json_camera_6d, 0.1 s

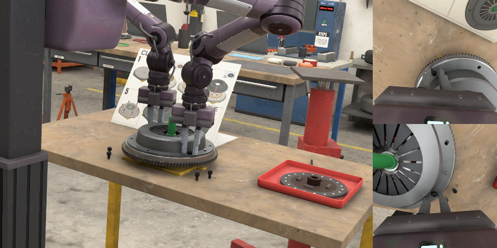R 10 70 1472, -9 97 24, 97 14 -22, 20. L -98 8 1677, -9 96 25, 96 15 -22, 20. Base. Camera 1296, 9 -97 -24
{"right": {"position": [0.010, 0.070, 1.472], "rotation": [0.245, -0.216, 0.945, 0.966, 0.142, -0.218], "gripper": 0.020}, "left": {"position": [-0.098, 0.008, 1.677], "rotation": [0.247, -0.217, 0.945, 0.965, 0.149, -0.218], "gripper": 0.020}, "base": [0.000, 0.000, 0.000]}

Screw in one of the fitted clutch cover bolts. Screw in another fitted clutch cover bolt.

{"right": {"position": [0.011, 0.070, 1.472], "rotation": [0.015, -0.248, 0.969, 0.996, 0.087, 0.007], "gripper": 0.020}, "left": {"position": [-0.100, 0.008, 1.677], "rotation": [0.015, -0.246, 0.969, 0.996, 0.091, 0.007], "gripper": 0.020}, "base": [0.000, 0.000, 0.000]}
